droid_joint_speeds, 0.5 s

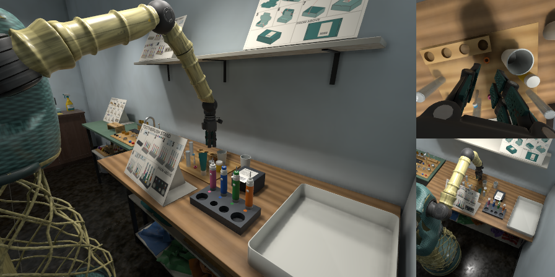R joints 114 2 1 81 -3 -33 34, 854 -237 928, 1 0 -100, -55 -84 0, 31. Torso joints 812. Base. Camera 7 -945 1335, 72 62 -32, 65 -76 -2

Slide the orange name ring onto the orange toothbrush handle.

[-0.14, -0.02, -0.01, -0.07, 0.01, 0.07, 0.02, 0.72, 0.000, 0.000, 0.000, 0.000]
